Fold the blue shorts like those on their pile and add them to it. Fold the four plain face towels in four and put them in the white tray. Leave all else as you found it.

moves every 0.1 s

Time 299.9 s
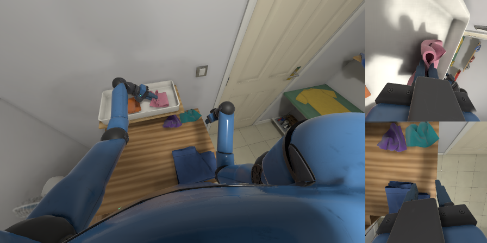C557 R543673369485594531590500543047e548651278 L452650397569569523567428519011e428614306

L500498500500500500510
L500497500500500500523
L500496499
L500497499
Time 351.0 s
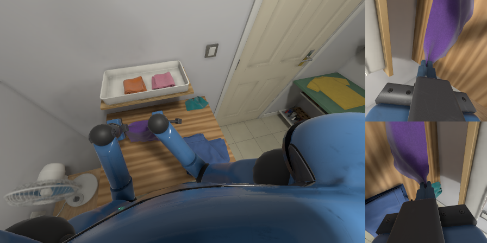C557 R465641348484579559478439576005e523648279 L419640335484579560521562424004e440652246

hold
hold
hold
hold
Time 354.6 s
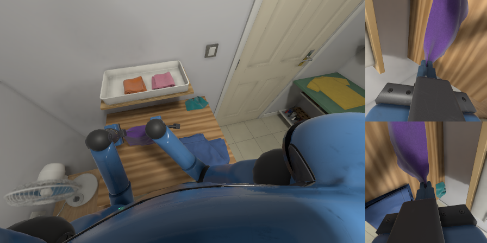C557 R463645341485582555478443579005e524649276 L416645328485582556522558421004e441652242

R499514485496500499500 L496514484496500499500
R501517484495500499500 L497516484495500499500
R502519484494500499500 L498518484495500499500
R503521485494500499500 L499521484494500499500
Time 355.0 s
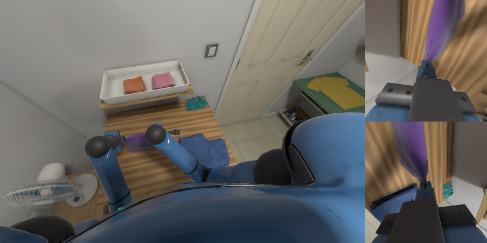C557 R464653334486586549477449583005e527650273 L415652321486586550523552418004e442653235

R503522487494500499500 L500522485494500499500
R501521493495500499500 L500521489494500499500
R500520498495500499500 L500520494495500499500
R499518505495500499500 L498519502495500499500
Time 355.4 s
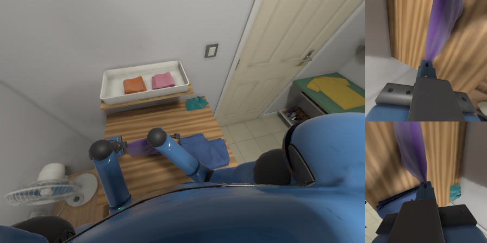C557 R464663332488590542476456587005e530651272 L415662318488590543524544414004e444652230

R498517511496500499500 L497519509496500499500
R496517516496500499500 L496518515496500499500
R495517518496500499500 L495517518496500499500
R495516519496500499500 L495516519496500499500
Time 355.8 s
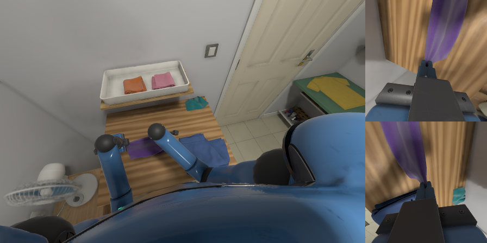C557 R463670339490592537475462589005e528650275 L413670324489592537525538411004e442653235

R495516519497500499500 L495516518496500499500
R496516517498500499500 L495516517497500499500
R496515515498500500500 L496516516498500499500
R496515515498500500500 L496516516498500500500
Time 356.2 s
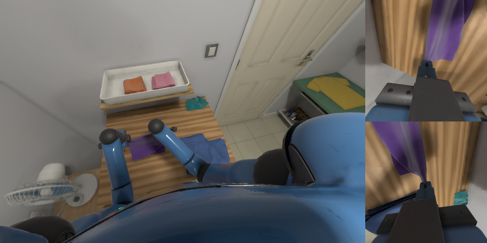C557 R461677345491594534475465590005e525648279 L411676331491594533525534410004e440652242

R496515516498500500500 L496515516498500500500
R496515516498500499500 L496515517498500499500
R496515517498500499500 L496515517498500499500
R495515517498500500500 L495515517498500500500
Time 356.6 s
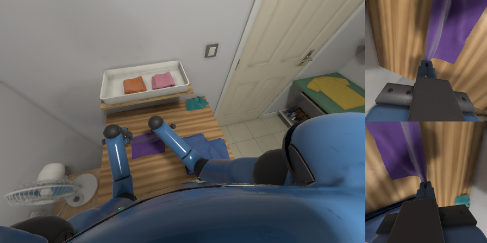C557 R458685354492595530475469592005e522646284 L409684339492595530526531408004e438651248

R496515516498500500500 L495515516498500500500
R496514516498500500500 L496515516
R496514516 L496515517499500500500
R496514515 L496514516
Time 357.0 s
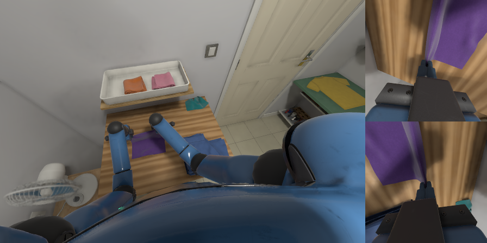C557 R456691361492596528475471592005e519644289 L407691347492596528526529408004e436650255

R496513515 L496513515
R497511513 L496512513
R497509512 L497510512
R498508510 L498508510
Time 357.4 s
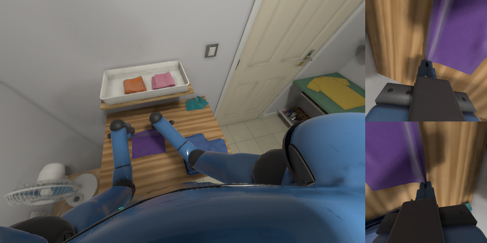C557 R455696367492596528475471592005e516641293 L405696353492596528526529408004e434648260

R498507508 L498507508
R499506506 L498506506
R499503504 L499503504
R499501502 L500501502
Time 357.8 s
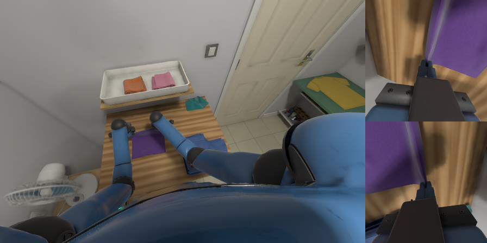C557 R454699369492596528475471592005e515640295 L405699355492596528526529408004e433647263

hold
hold
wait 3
R499500499 L499500499
hold
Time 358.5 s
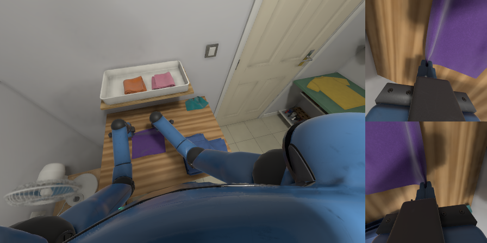C557 R454699369492596528475470592005e514640295 L404699355492596528526529408004e433647263

hold
hold
R500496497 L499496498
R499493494 L498492495500501500500
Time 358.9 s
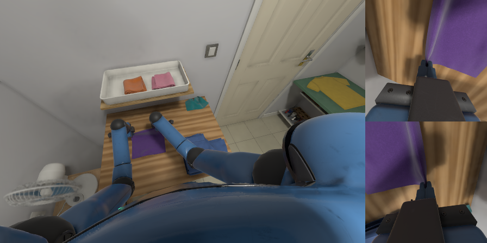C557 R454698368492595528475470592005e515640295 L404698355492596528525529408004e433647263

R498489491500501499500 L497489492501501500500
R498488489501502500500 L497487489501501500500
R500490485503502501500 L499490486503502500500
R502494482504501501500 L501496485505501501500
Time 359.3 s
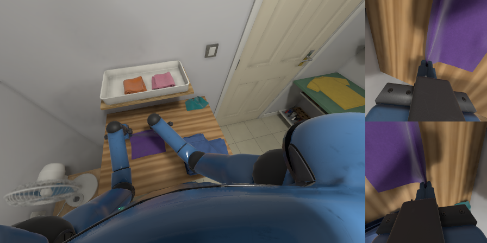C557 R453693363492594532477467592005e516642291 L404694350492594532523533408004e434649258

R503498482506500501500 L503500484507500502500
R504502482508500502500 L504503482508500502500
R505505482509501502500 L505505481509501502500
R504506482509500502500 L505506482509500503500
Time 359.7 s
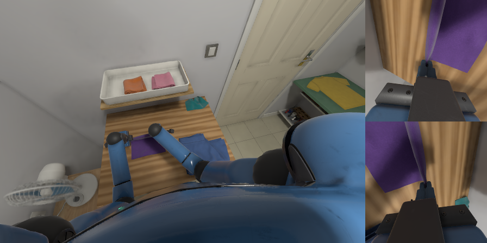C557 R455695355489590543478456587005e523647281 L405695342489590543522545413004e439652244

R504506483509500502500 L504506483509500503500
R504507484509500502500 L503507484509500502500
R503510485510500503500 L503509485510500502500
R503511486510500503500 L504511486510500502500
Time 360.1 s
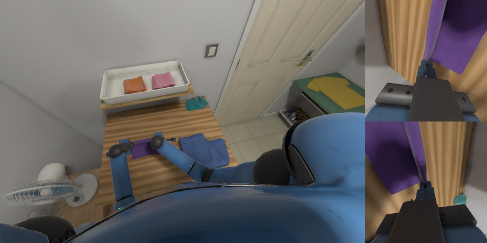C557 R457699348486582555480443580005e531650273 L407699335486582555520557420004e444653230

R504512486509500502500 L503512487509500503500
R504514486509500502500 L503514487509500503500
R503515486510499502500 L504515486509500502500
R503514485510499503500 L504514485509500502500
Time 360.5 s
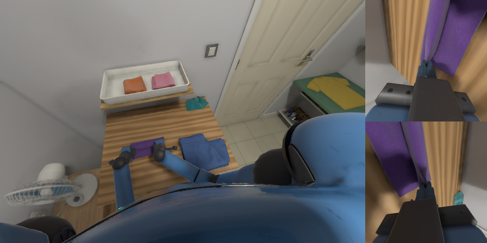C557 R458705342483573566482432571005e538652267 L409705329483574565518568428004e449651219

R504513484509500503500 L504513484509500502500
R505513483508500502500 L504513483509500502500
R504512485507500501500 L503511484508500502500
R503510488506500501500 L502509487506500502500
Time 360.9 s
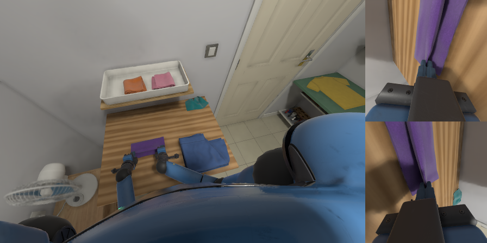C557 R460710335481565574484424563005e543652264 L410710322481565574515576437004e453649211

R502507491505500501500 L502507491504500501500
R502505493503500501500 L501506494503499501500
R501503496 L501503496
R500501499 L501500498501500500500
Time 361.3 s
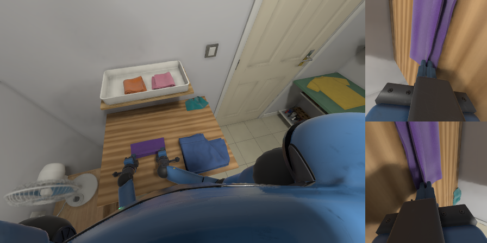C557 R461712332481562576485421560005e544653263 L411712320480562576515579440004e455648208

L500499500
hold
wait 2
L500500501
R500499500501500500500 L501500501
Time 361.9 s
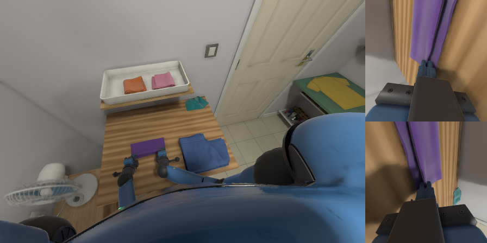C557 R461712333481562576485421560005e544653263 L411712320480562576515579440004e455648208

hold
hold
hold
R501500500
R502500500 L501500500
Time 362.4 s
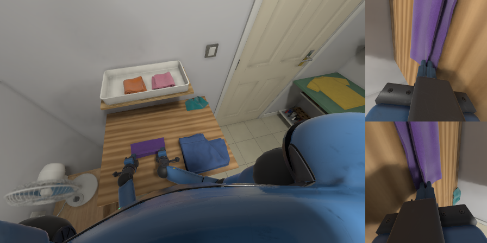C557 R461712333481561577485421559005e544653263 L411712320480562576515579440004e455648208

R502500500
R502500500500500500510 L502499500500500500510
R501498500500500500508 L501498500500500500509
R500496499500500500517 L500497500500501500518
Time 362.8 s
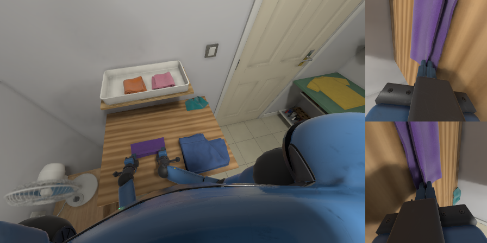C557 R461711333481562576485421560012e545653263 L411712320480562576515579440010e455648208

R500496500 L500496500
R500497500 L500496500
hold
hold
R501499499 L501499499
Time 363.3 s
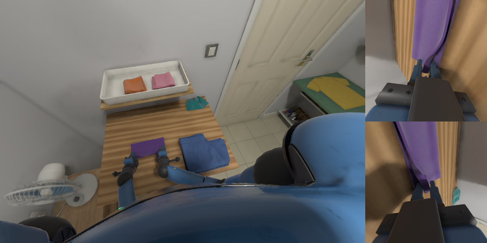C557 R461711333481561576485421560022e545653263 L411710320481562576515579440022e455648207

R501499498 L501498497
R501498497 L501498496
R501498496 L501498496
R501497495 L501497495
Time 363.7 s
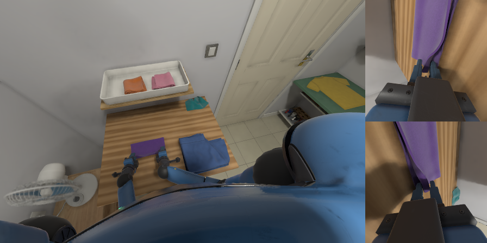C557 R462710331481562576485421560022e546653262 L412710319481562576515579440022e456647206

R501497495500500500503 L501497495
R501496495 L502496495
R501495494 L502495494500500500503
R501494494 L501495494
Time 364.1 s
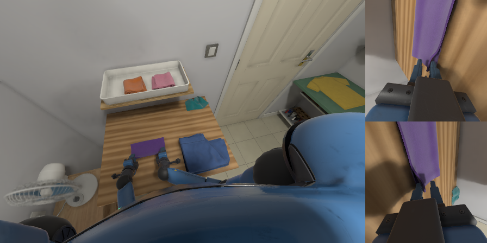C557 R462708329481562576485421560025e548653262 L413708316481562576515579440022e458646204

R502494495 L501494495
R502494496 L501493496
R501493497499501500503 L501493497500499499506
R501492498496503502500 L500494498498495496500
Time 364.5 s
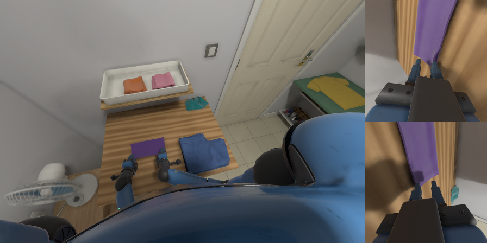C557 R463705327481562576485422560028e549653261 L413705314481562576516578440028e459645202

R502491499494506504503 L498493499495491492500
R503491500492507505500 L496492500493489490500
R505491501491507505500 L495492500493488489504
R507490502491508505500 L494491501493488489500
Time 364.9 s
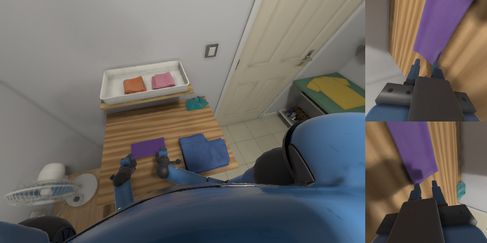C557 R464701327484569570496428570031e550653261 L412702314479571567536569438032e457646203

R508488502491508505504 L493490501493488489500
R509488503490508505500 L493491501493488489500
R510488503490508505500 L493491502493488489505
R511488504491508505500 L494492502493488489500
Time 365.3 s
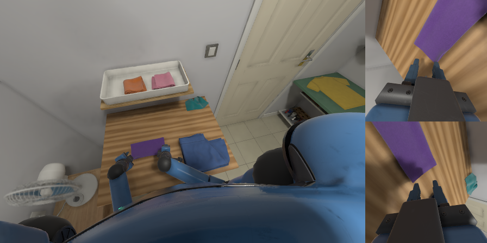C557 R468696328486578561511440579035e550653261 L408698314481581556558555440037e454649210

R512488504491508504504 L494493502493489489500
R512489504491507504500 L495495503493489489500
R512489505491508505500 L497497503493488489503
R514490505492509505500 L498499503494488490500
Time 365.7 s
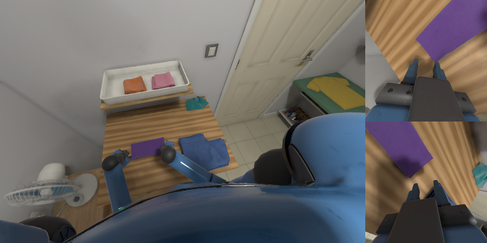C557 R474691330487585551524453585039e550653260 L407696315486589544576538447040e450651219

R514490506494509505500 L499499504494489492500
R516491507495510505500 L499500504495489493500
R519491509496511505503 L499501504496489494500
R521491510496511505500 L500501505495488494500
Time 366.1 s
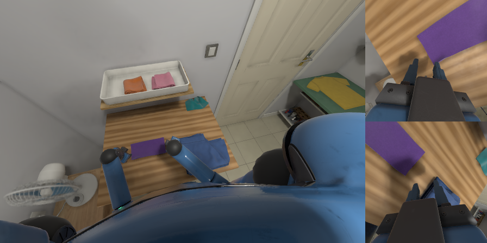C557 R481687333487588546541463583039e551652259 L406696317490593535588525460040e447652225

R523491511496511504500 L500500505495488494503
R525491514496511504500 L500501505496489494500
R527492515496510505500 L500502505496489494500
R529491516497510505500 L500502506496489494500
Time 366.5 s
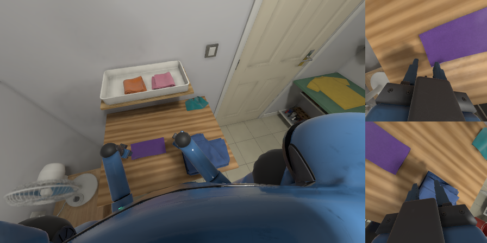C557 R492683339487590542556472578042e551652258 L406697319493596527596514475040e443653232

R531491517496511504500 L500503505495489494500
R532492518496511504500 L501503506495489494500
R534492519496511505503 L501504507496489494500
R536492520496511505500 L502505506496489494500
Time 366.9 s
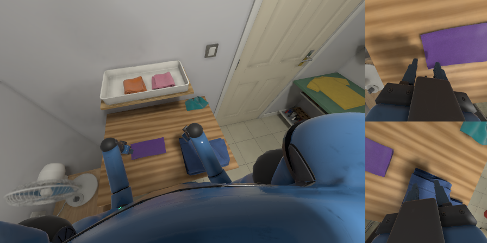C557 R506680347487592538570481569042e549652258 L406698322498598520600503491043e440652239

R537492521496511504500 L502505506496489494500
R537493521497510504500 L503505507496489494500
R536494521497510504500 L503505507496490495503
R534494520497509503500 L503505506496491495500
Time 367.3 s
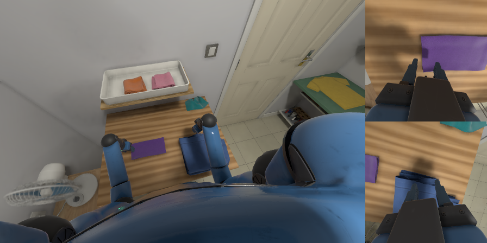C557 R522676357486593535581490558045e546653264 L407701325504599514600495508043e438652245

R532495518497508503500 L502506506497491495500
R529495516497507503500 L502506506497492496500
R526496515498507502500 L502505504497494497500
R522497513498506502500 L502504504498495497500
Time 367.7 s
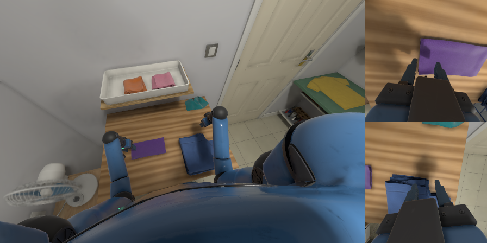C557 R534675363485593532587496550045e546652272 L408703327509599510598489519046e436651249

R518497510498505502500 L502504504499495497500
R515497508499503501500 L502503502499496498500
R511498506499502501500 L501502502499497499500
R506499503
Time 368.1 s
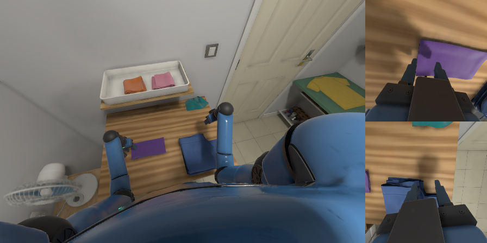C557 R542674368485594531590500544045e547651277 L409705329512599509596486526046e435650251

R502499501500501500500
hold
hold
hold
hold
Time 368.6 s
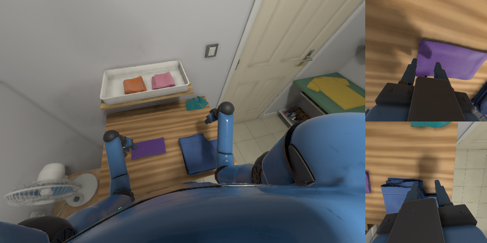C557 R542673369485594531590500543045e548651278 L409705329512599509595486526046e435650251

L500505500499500499500
L499511499498500498500
L498514499498500498500
L498514499498500498500
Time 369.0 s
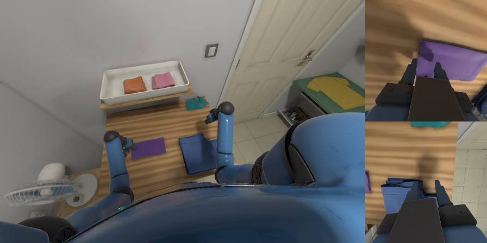C557 R542673369485594531590500543045e547651278 L408709329514599506595485527046e434650253

L499513499499501498500
L499511500499501498500
L499506500
hold
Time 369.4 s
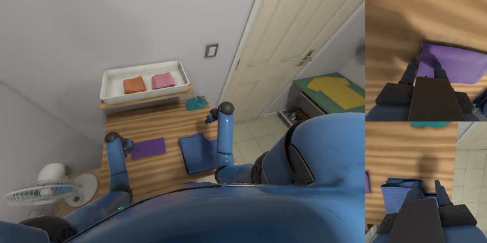C557 R542673369485594531590500543045e548651278 L408714329517598504595483526046e433649254

L500500499
hold
hold
hold
L500500500
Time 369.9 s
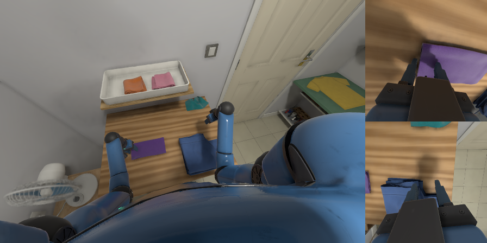C557 R542673369485594531590500543045e547651278 L408714328517599505595483526046e433650254

L500501500
L500501500
L500501500
hold
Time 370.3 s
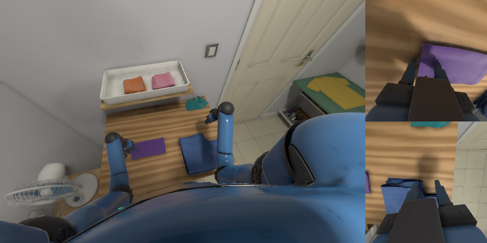C557 R542673369485594531590500543045e547651278 L408715329517599505595483526046e433650254

hold
L500501500
hold
L501501500500500500494
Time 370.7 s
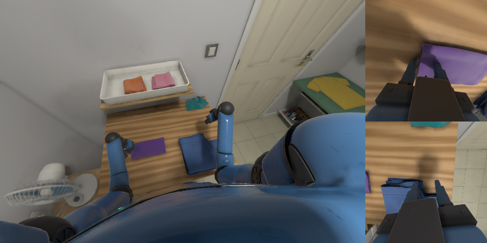C557 R542673369485594531590500543045e547651278 L408715329517599505595483526046e433650254

hold
L502500500500500500492
L503500500
L503500501500500500492
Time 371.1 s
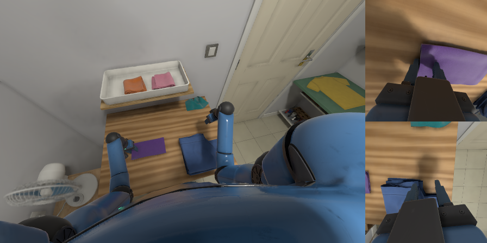C557 R542673369485594531590500543045e547651278 L409715329517599505595483526033e433650254

L503500501
L503501501500500500493
L503502500
L503502500500500500495
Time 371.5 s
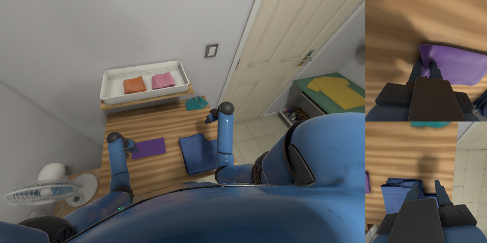C557 R542673369485594531590500543045e547651278 L410715329517599505595483526022e433650254

L503501500
L503502500500500500494
R500500500 L503502501
L502502500500500500494
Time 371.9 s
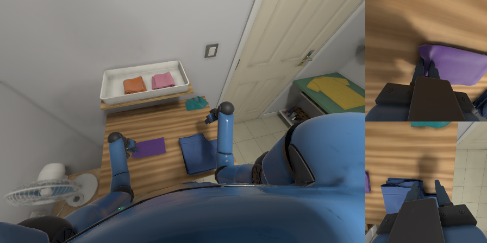C557 R542673369485594531590500543045e547651278 L411715330517598505595483526013e433650254

L502502500
L502503500499500500495
hold
hold
L500503500500500500500
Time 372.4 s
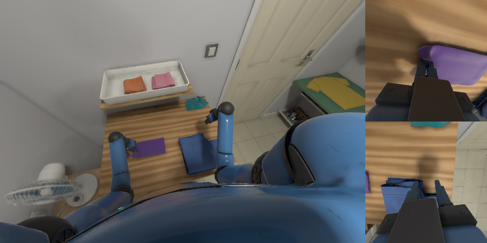C557 R542673369485594531590500543045e547651278 L412715330517599504595483526009e433650255

L500503500500500500496
hold
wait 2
L501503499500500500497
hold
